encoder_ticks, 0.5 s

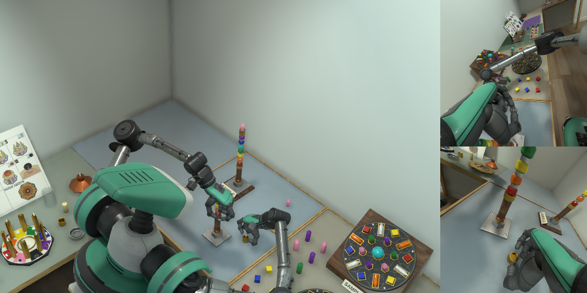R joints 84 48 -65 99 104 -73 -32, 513 -92 784, -20 3 -98, 18 98 -1, 22, tips 16 21 106, 17 73 108, 7 44 74, -10 40 66, -21 39 60. L joints 128 36 -82 120 105 -60 35, 383 -72 968, -19 -11 -97, -52 85 0, 4, tips 17 -34 106, 18 -60 108, 6 -45 66, -10 -41 60, -22 -41 54. Torso joints 110. Base. Camera -437 -871 2257, 55 54 -64, 72 -69 4
3007,2592,1307,3174,3229,1216,1689,22,16,21,106,17,73,108,7,44,74,-10,40,66,-21,39,60,3507,2455,1112,3418,3243,1362,2449,4,17,-34,106,18,-60,108,6,-45,66,-10,-41,60,-22,-41,54,110,0,0,2048

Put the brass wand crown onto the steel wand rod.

3008,2592,1308,3176,3229,1215,1691,22,16,21,106,16,73,108,7,44,74,-10,41,66,-21,39,60,3480,2403,1241,3136,3473,1140,2047,0,17,-37,105,18,-57,106,6,-45,66,-10,-41,59,-21,-40,55,109,0,0,2048
